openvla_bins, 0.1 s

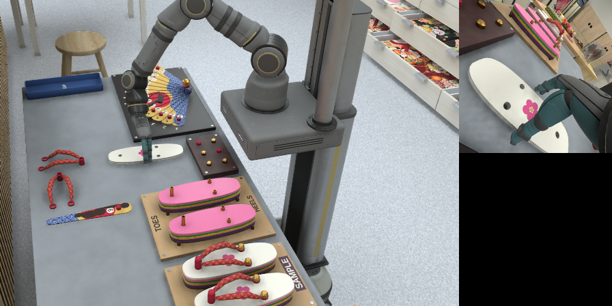R -258 -8 1629, -4 81 59, 25 58 -78, 81, tips 13 -10 103, 18 85 105, 3 90 105. Base. Camera 984, 5 -80 -60

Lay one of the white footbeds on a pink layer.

128 128 128 128 128 128 253 128 128 128 128 128 128 128 128 128 128 128 128
